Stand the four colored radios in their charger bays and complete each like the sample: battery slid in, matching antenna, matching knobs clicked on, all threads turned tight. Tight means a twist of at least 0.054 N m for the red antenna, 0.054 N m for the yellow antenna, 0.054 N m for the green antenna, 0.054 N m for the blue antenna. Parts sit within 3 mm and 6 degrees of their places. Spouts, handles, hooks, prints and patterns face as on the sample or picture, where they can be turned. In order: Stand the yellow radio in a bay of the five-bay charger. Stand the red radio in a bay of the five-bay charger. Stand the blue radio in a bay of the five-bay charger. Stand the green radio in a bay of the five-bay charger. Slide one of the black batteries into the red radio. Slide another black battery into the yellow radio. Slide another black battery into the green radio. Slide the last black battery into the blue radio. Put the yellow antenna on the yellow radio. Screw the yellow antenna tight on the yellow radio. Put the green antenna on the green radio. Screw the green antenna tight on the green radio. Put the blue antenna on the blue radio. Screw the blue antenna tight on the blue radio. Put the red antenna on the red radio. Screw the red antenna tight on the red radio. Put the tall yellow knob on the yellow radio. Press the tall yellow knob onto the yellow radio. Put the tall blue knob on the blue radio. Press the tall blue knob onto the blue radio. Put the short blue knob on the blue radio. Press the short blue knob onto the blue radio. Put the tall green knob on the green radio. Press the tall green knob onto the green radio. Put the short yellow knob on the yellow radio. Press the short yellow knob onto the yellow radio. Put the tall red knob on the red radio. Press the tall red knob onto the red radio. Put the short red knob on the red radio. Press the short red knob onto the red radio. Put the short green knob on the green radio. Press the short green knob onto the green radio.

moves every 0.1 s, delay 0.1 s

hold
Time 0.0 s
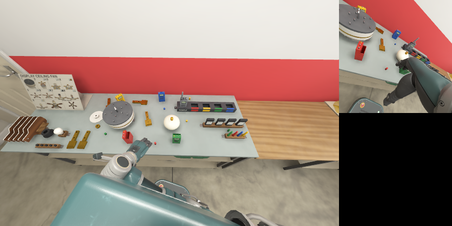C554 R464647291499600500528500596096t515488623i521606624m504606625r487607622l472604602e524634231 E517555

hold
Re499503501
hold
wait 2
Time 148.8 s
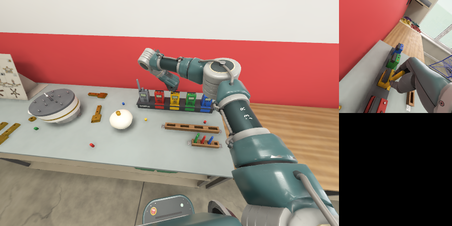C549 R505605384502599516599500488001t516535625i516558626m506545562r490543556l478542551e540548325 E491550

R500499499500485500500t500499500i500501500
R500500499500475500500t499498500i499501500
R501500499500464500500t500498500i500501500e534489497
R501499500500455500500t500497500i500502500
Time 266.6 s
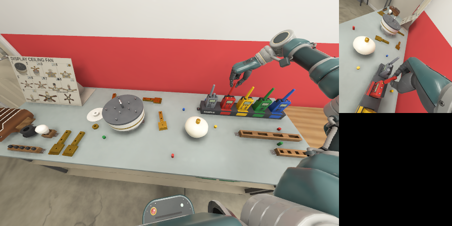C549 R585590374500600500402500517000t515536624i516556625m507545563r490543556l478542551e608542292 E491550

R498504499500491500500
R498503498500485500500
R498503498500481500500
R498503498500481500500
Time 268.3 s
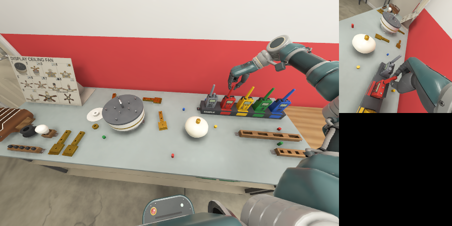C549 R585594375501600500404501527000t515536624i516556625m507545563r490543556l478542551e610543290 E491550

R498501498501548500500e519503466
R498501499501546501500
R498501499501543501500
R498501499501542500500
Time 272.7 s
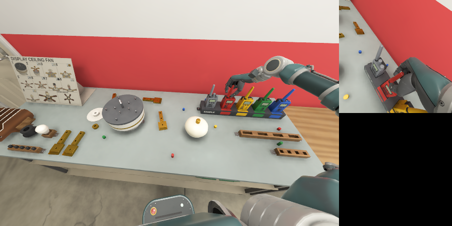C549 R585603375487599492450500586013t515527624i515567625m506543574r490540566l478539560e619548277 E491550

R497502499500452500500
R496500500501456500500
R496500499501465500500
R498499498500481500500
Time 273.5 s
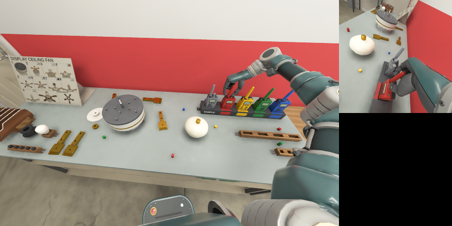C549 R585605374495599485404499529013t515527624i515567625m506544574r490540566l478539560e605552297 E491550

R500499499500500499500t500502500i500497500
R501499498t500504500i500495500
R500499498500501499500i500495500
Rt499504500i500495500
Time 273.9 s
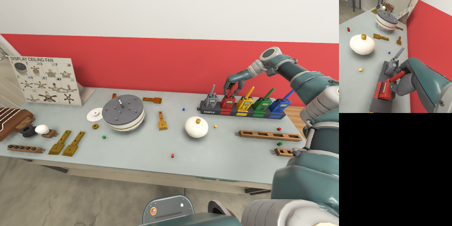C549 R585605374496599485404500529009t515529624i515563626m506544574r490540566l478539560e605552297 E491550

Rt500503500i501495500
R499499499500502500500t500503500i501495500
R499500498500508500500t500503501i500499500
R500500498500516500500t500504500
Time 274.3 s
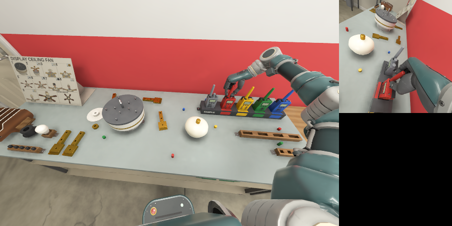C549 R585605375495599485405500532003t515533624i516559626m506544574r490540566l478539560e606552296 E491550

R501500498500528500500t500503499i500495499m500500499l501500499
R501501498500538500500t501508497i502488496m500500497r500500498l501501498
R501500497501543500500t502513495i503482493r500500497l501500497e523495462
R501500497501544500500t503514495m500500497r500500497l501500497
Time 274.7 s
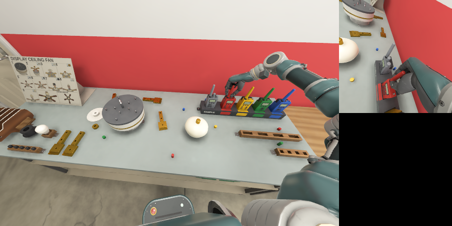C549 R585605374490599488428501569002t514534624i516557626m506544573r490540565l479539558e614552286 E491550

R500500497501543500500i502485494m500500497r500500497l501500497
R499500498501541500500m500500497r500500497
R499500498500539500500t502514495m500500497r500500497l500500498
R499500498500538500500m500500497r500501497l500500498
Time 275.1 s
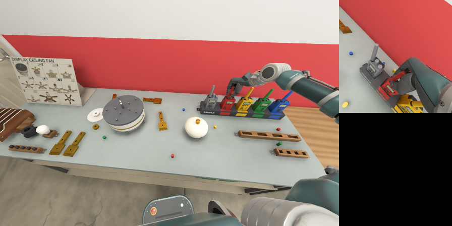C549 R585606374485599496474500597001t515534624i516557625m506544570r490540561l479539555e620551273 E491550

R499499498500539500500
R499499498500540500500m500500497r500501498l500501498
R498499498500543500500e493496514
R498499498500547500500m500500497r500501498l500501498
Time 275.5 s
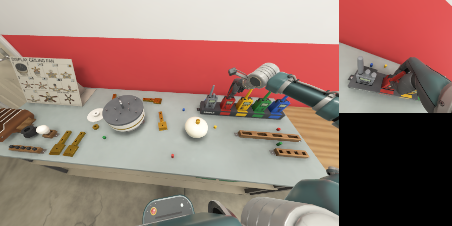C549 R585606374485599505536501593001t514534624i516557625m506544566r490541558l479540553e621551272 E491550

R498499498500550499500
R498499498500551499500e478491539
R498499498500552499500m500501499r499501499l500501499
R497499498500552500500
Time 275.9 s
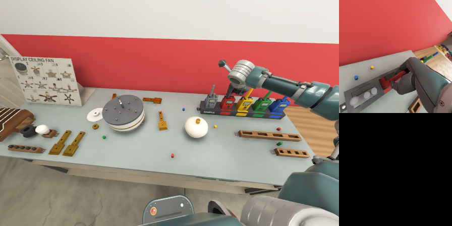C549 R585606374493599514589500546001t514534624i516557625m506544564r490542556l478541551e614548284 E491550

R497499498500552500500e466496542
R497499499500551500500
R497498499499545500500
R497499498499535500500
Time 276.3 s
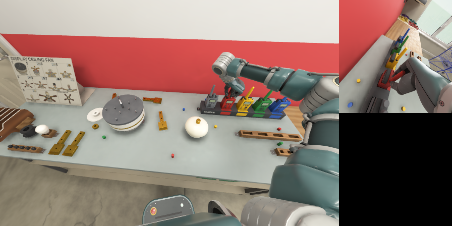C549 R586605374505599516597500475002t514534624i516557625m506545563r489542556l478542551e602546300 E491550

R498499498500519500500
R499499498500506500500
hold
hold
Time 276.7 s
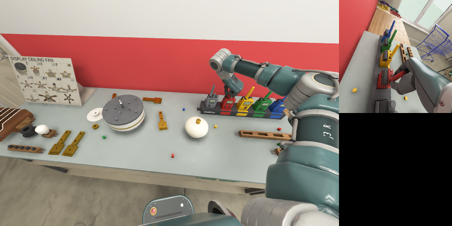C549 R585605373508599514588499452002t514534624i516556625m506545563r489542556l478542551e596547306 E491550

R499499499500498500500t503510497i502490497
R499499499500494500500t501503499i501497499
R499499499500486500500t500499500i500501500e507496494
R500499499500475500500t499499500
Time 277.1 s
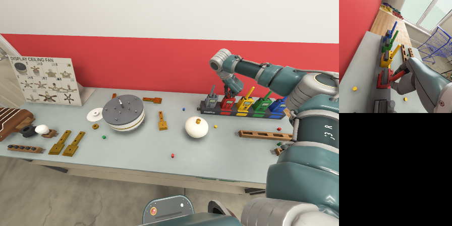C549 R585605374508599514590499456003t515533624i516557626m506545563r489542556l478542551e596547305 E491550

R501499499500461500500t499498500i499501500
R502499498500450500500t500497500i500502500
R502499499500446500500t500494500i499507499m500500502r500499502l500499501e534500459
R501499500500445500500i499507499m500498504r500499504l500499503
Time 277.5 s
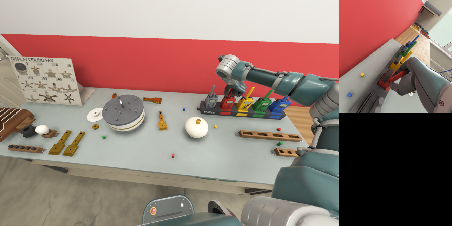C549 R586606374498599515599500517007t514530624i516560626m506545563r489542556l478542551e606546296 E491550

R500499500500444500500t500498500i499505500m500499507r501497505l501498506
R500499500500445500500t501500501m500500505r500499506l501500504
R500498500500449500500m500500504l501500502
R500498500500454501500r500501503l500500502
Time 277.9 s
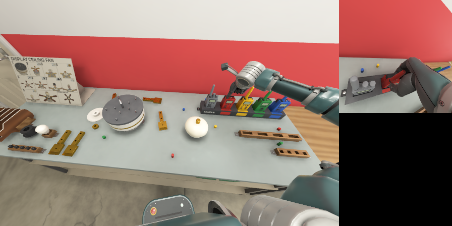C549 R585605374488599508557500582013t515527624i515567625m507544570r490540562l478540556e618549279 E491550

R500499501500457501500m500500502r500500502
R500499501500460501500m500500502r500500502l500500502
R500499501500462501500m500500502r500500502
R499498501501462501500m499500502e496498508
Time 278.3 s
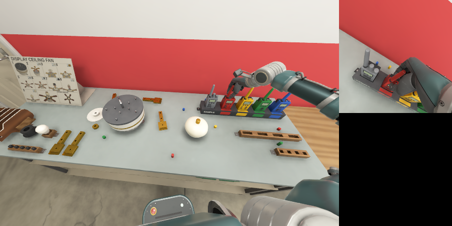C549 R585605374485599499499501600013t515527625i515567625m507544572r490540565l478540558e621551272 E491550

R499498500501461500500l501500501
R499497500501461500500m500500501
R498499500500456500500m500500501l500499501
R497499500500450500500l500499501
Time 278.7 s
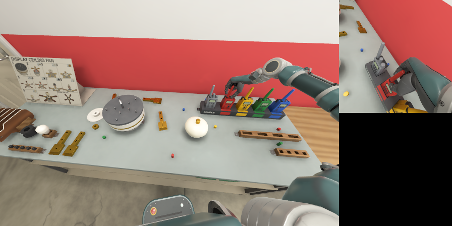C549 R586605375488599491446501584013t515527625i515567625m506543574r490540566l479540559e618551277 E491550

R496499499500451500500
R496499499500458501500
R497498498500472500500
R498499498500488500500
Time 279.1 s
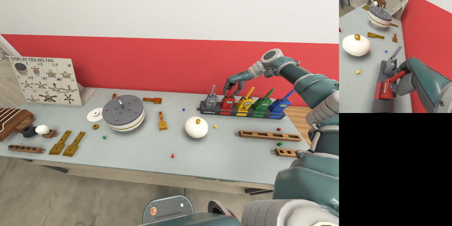C549 R585605375494599485406500534013t515527625i515567625m506543574r490540566l479539560e608552294 E491550

R500499497
hold
hold
hold
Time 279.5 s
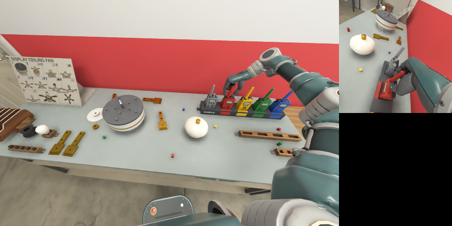C549 R585605374495599485404500529013t515527625i515567625m506543574r490540566l479539560e605553297 E491550

Rt500505500i500497500
R499498499t500506500i500495500
Rt500506500i501495500
Rt500506500i501495500
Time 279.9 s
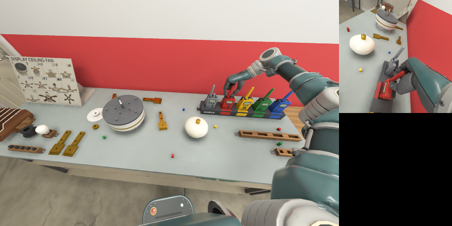C549 R585605375496599485404500529006t515532625i515563626m506543574r490540566l479539560e605553297 E491550

Rt500505500i501495500
R499499499500502499500t500501499i500495500
R499500499500509500500t500504498i500497499
R499501498501517500500t501511497i501492497m500500498r500500498l500500498
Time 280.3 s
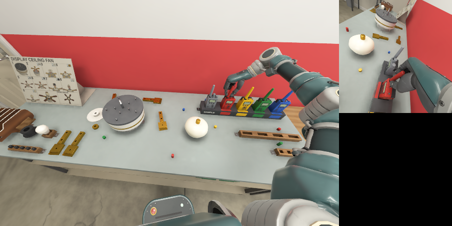C549 R585605375496599485405501530002t515534625i516560626m506543574r490540566l479539560e605552297 E491550

R501501497501528500500t502518494i502488495m500500497r500500497l501500497
R501500498500537500500t502518494i502486495m500500497r500500497
R500501498500543500500m500500497r500500497l501501497
R500501498501545500500m500500497r500500497
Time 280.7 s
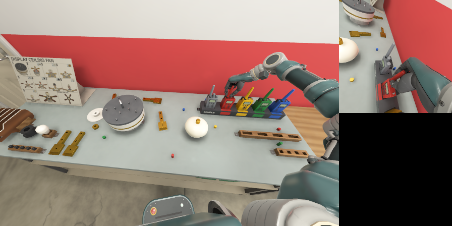C549 R585605375490599488428501569000t515536624i516559625m506544571r490540563l479539557e613553286 E491550

R500500498501543500500m500500497r500500497l500500498
R500500498500540500500m500500497r500500497l500500498
R499501498500539500500
R499501498500539500500m500500497r500501497l500501498
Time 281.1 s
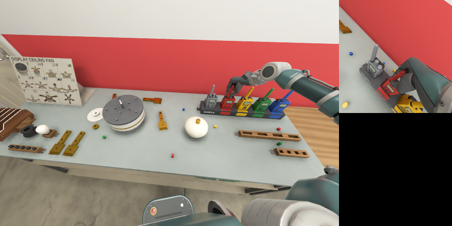C549 R585605375485599497481500598000t514536624i516559625m506544568r490540560l479540554e620552274 E491550

R499500498500538500500
R499501498500540500500m500500497l500501498
R499501498500545500500m500500497r500501499
R499500498500549500500
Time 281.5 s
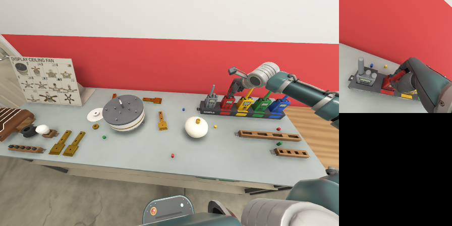C549 R585605375485599506537500593000t514536624i516559625m506544565r490541557l478541552e621552273 E491550

R499500498500551499500
R498500498500552499500t503516495m500501499r499501499l500501499
R498500498500552499500
R498500498499552500500
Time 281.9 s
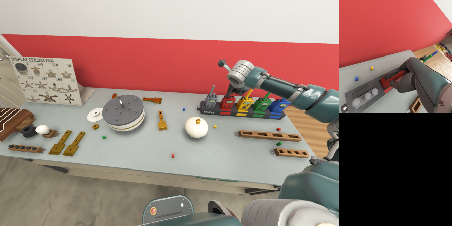C549 R585605374493599515590499544001t514536624i516559625m506545562r490542556l478542551e615552285 E491550

R498500498499552500500
R498500498499550500500
R498500498499544500500
R498500498499534500500
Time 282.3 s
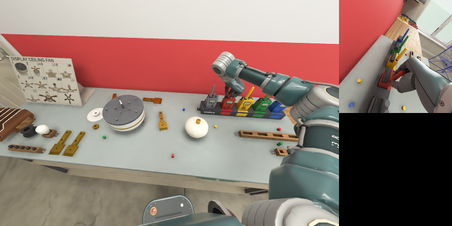C549 R585605374503599516598500482001t514536624i516559625m506545562r490542556l478542551e602554300 E491550

R498500498499518500500
hold
R499500498500501500500
hold
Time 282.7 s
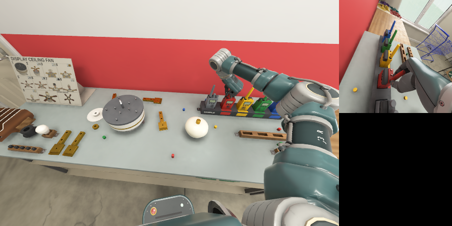C549 R585605374508599514588500452001t514536624i516559625m506545562r490542556l478542551e596555306 E491550

hold
R499500499500498500500t503510497i502490497e501494500
R500500499500494500500t500502499i500498499
R500500498500485500500t500499500i500501500
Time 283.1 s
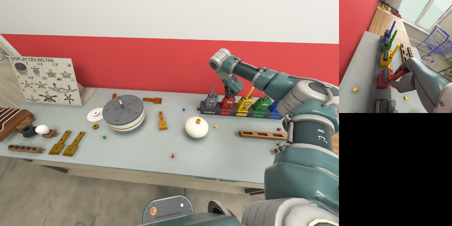C549 R585605374508599514589500454001t515536624i516559626m506545562r490542556l478542551e596554306 E491550

R500500498500475500500t500499500i500501500
R501500499500461500500t500498500i500502500
R502499499500450500500t499498500i499502500e532496465
R502498499500445500500t499492500i499506500m500500502r500499502l500499501
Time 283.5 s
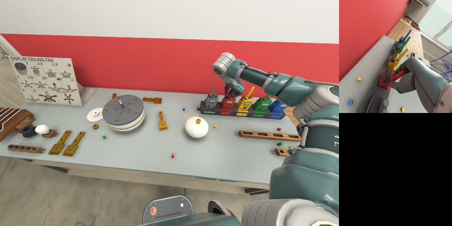C549 R585606374501599516600500497005t515533625i516561626m506545562r490542556l478542551e603552299 E491550

R501498499500445500500t500492500m500497504r501497503l501497503
R500499500500444500500t501495500i500503500m500500506r500499506l500499504
R500499501500445500500m500498505r500499504l501498504
R500498501500448500500m500500506r500500503l501499505
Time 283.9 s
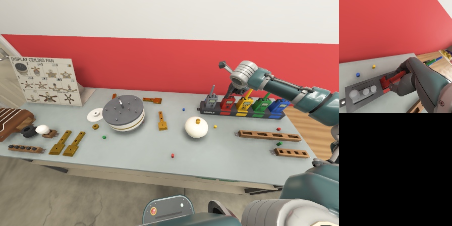C549 R585606374490599510571500570014t515526625i515567626m506544567r490540561l478540554e616553282 E491550

R500498501500452501500t500501500m500500505r500500502
R500498500500456501500r500500502l500501503
R500498501501460501500m500500502r500500502l500500502
R499498501501461501500m500500502r500500502
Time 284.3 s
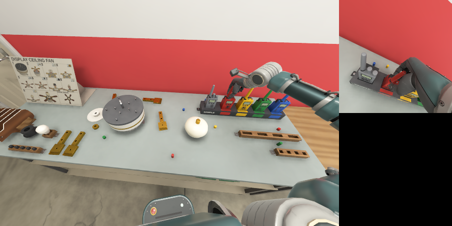C549 R585606374486599500511501599013t515527625i515567626m507543573r490540564l479539559e621553272 E491550

R499498501501461501500r500500502
R498498501501460500500
R498498500500460500500e490500524
R497498500500454500500
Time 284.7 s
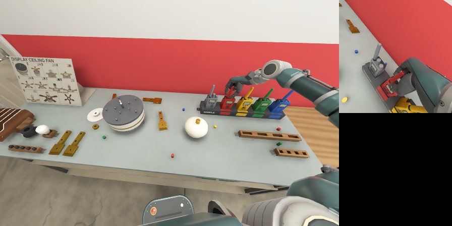C549 R585606375487599493456501590013t515527625i515567626m507543574r490540566l479539560e619554275 E491550

R497498500500449500500
R497500499500452500500
R497499498500460500500
R498498498500475500500
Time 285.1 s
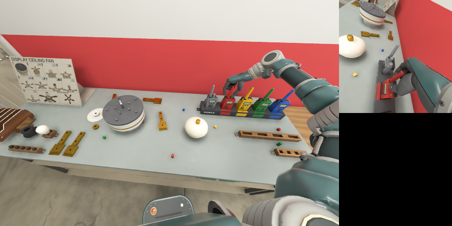C549 R585606375494599486410501543013t515527625i515567626m507543574r490540566l479539560e610556291 E491550

hold
hold
hold
R499500497t500503500i500497500
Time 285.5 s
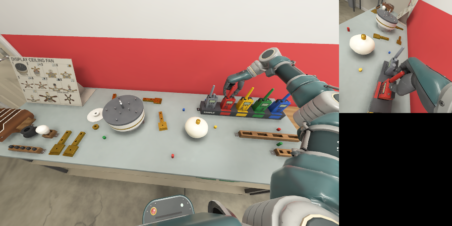C549 R585606375496599485404500529013t515527625i515567626m507543574r490540566l479539560e605556297 E491550

R499500497t500506500i500494500
R500499498i500494500
Rt500506500i501494500
R499499498500501500500t500505500i501494500
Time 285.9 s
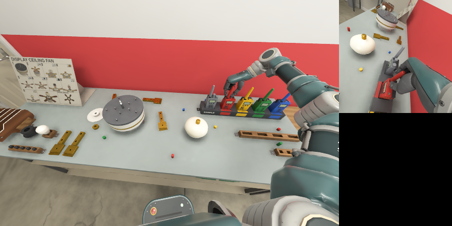C549 R585606374496599485404501529005t515532625i515561626m507543574r490540566l479539560e605556297 E491550

R499499498500502500500t500505500i500497500
R499500498501508500500t500504498i500495498
R500501498501517500500t501509496i502489496m500500498r500500498l500501498
R501501498500528500500t502515494i503484494m500500497r500500497l501500497
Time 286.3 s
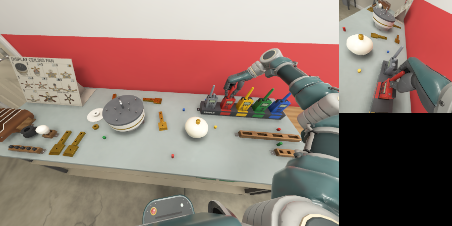C549 R585606374495599486407500537002t515534625i516559626m507543574r490540566l479539560e607556295 E491550

R501500498500538500500t503516494i503484494m500500497r500500497l501501497
R501500498501543500500m500500497r500500497l501501497
R501500497501544500500m500500497r500500497
R500500498500543500500m500500497r500500497l500500498
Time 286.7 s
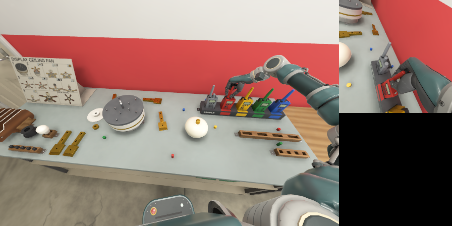C549 R586606374488599491440500580000t515536624i517558626m507543570r490540562l479540556e616556282 E491550

R500500498500541500500m500500497r500500497l500500498
R499500498501539500500
R499500498501539500500t503515495m500500497r500501498l500501498
R499500498500540500500
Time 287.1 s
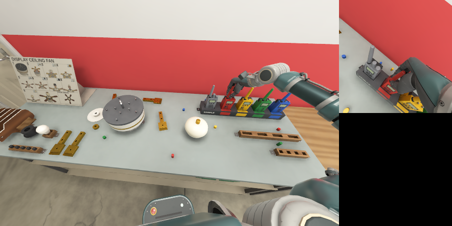C549 R586606374485599499494500600000t515535624i517558626m507544567r490540559l479540553e621554272 E491550

R499500498500542500500m500500497r500501498l500501498
R499500498500545500500
R499500498500549500500
R499500498500551500500m500501499r499502499
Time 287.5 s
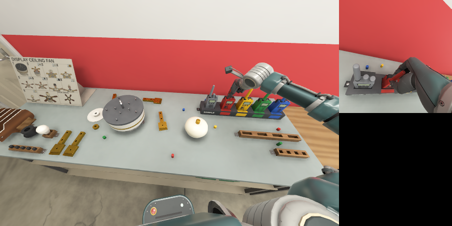C549 R586606374487599508554500584001t515535624i517558625m507544564r490541557l478541551e620555274 E491550

R498500498500552500500
R498500499500552500500e475492542
R498500499500552500500
R498499499500552499500
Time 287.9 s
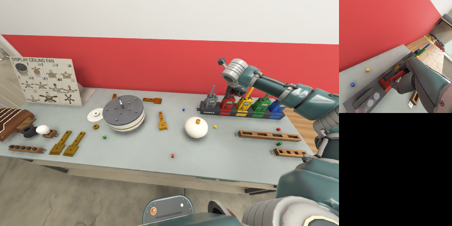C549 R586606374496599516597500525001t515535624i517558625m507545563r490543556l478541551e612555289 E491550

R497500498499550500500e467503537
R497500498499543500500
R498499498499532500500e478499520
R499499498500516500500
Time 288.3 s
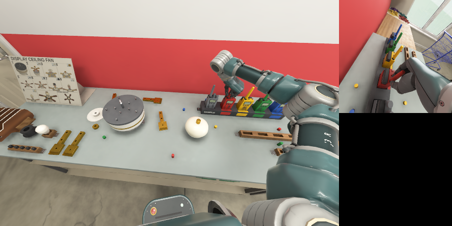C549 R586606374507599515592499460001t515535624i517558625m507545563r490543556l478541551e599554303 E491550

R500499498500505500500
hold
Rt505515495
hold
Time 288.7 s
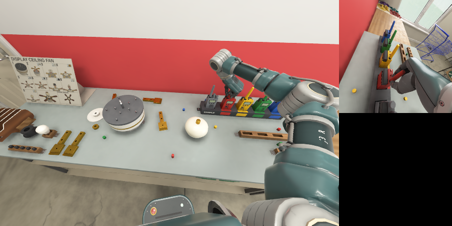C549 R586606374508599514588499452001t515535624i517558625m507545563r490543556l478541551e596554306 E491550

R499500499500499500500t503509497i501491497
R499500499500497500500t499502500i500498500
R499500499500492500500t499499500i500501500
R500500499500483500500t499499500i500502500
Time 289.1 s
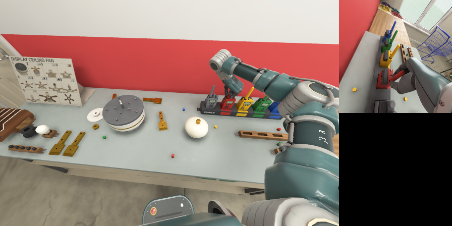C549 R586606374508599514589499454002t515534624i517558626m507545563r490543556l478541551e597554305 E491550

R501500499500471500500t500499499i500502499
R501499499500458500500t500498500i500502500e528495472
R501498499500449500500t500494500i499507500m500500502r500499502l500499501
R501498499500445500500t500493500m500500504r500499504l500499503
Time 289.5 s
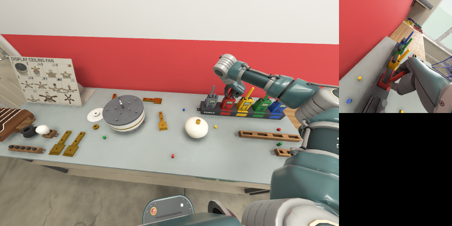C549 R586606374500599515600499502006t515531624i517561625m507545563r490543556l478541551e604553298 E491550

R501499499500444500500t500496500m500499504r501497505l501497504
R500499500500444501500t500499500m500499507r500499506l501499505
R500499501500445501500i499500500m499500504
R500498501501449500500m499501504r500501503l500500503
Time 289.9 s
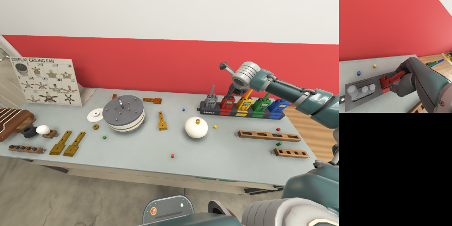C549 R586607374489599509567501574014t515526624i516567625m507543570r490540562l479539556e617554281 E491550

R500498500501454500500m500500502r500500502
R499498500500457501500m500500502r500500502l500500502
R499498501500460501500m500500502
R499498502501461501500m500500502
